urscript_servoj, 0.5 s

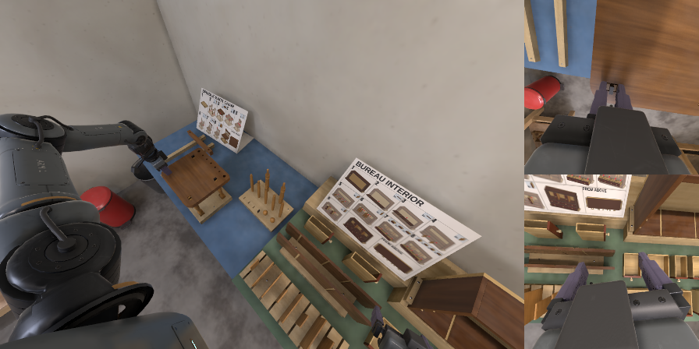R joints -18 1 2 140 -13 -86 -2, 410 -248 386, 60 -3 -80, 19 -97 18, 94. L joints 55 94 -104 71 -38 18 75, 222 750 241, 9 0 -100, 1 -100 0, 19. Torso joints 577. Base. Head 46 57. Camera 209 50 997, 38 39 -84, 72 -69 0
servoj([-0.3148, 0.0185, 0.0432, 2.4507, -0.2338, -1.4931, -0.0364]) # right
rq_move(0) # right
servoj([0.9681, 1.6459, -1.8144, 1.2356, -0.6718, 0.3166, 1.3124]) # left
rq_move(203) # left
set_torso([0.577])
set_base([0.000, 0.000, 0.0000])
set_head([0.8043, 0.9947])

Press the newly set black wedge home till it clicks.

servoj([0.9706, 1.6799, -1.7986, 1.3150, -0.6818, 0.2727, 1.3325]) # left
set_base([0.000, 0.000, 0.0001])
set_head([0.8055, 0.9947])
